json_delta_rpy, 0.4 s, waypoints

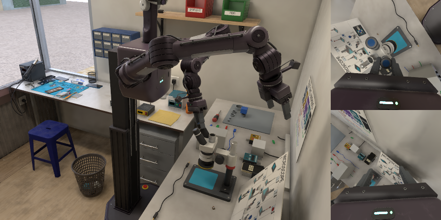R 677 -216 496, 35 31 -88, 68 -74 0, 76. L 376 -106 290, 37 -26 -89, -63 64 -45, 29. Base. Camera 632 -1124 904, -35 82 -46, 91 41 3

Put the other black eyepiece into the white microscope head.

{"right": {"position": {"x": 0.1, "y": 0.0, "z": 0.1}}, "left": {"position": {"x": -0.2, "y": 0.0, "z": -0.7}, "rotation": {"roll": 0.0, "pitch": 0.1, "yaw": -0.1}, "grip": 0.38}, "base": {"forward": 0.1, "left": 0.1, "turn_left": 0.0}}
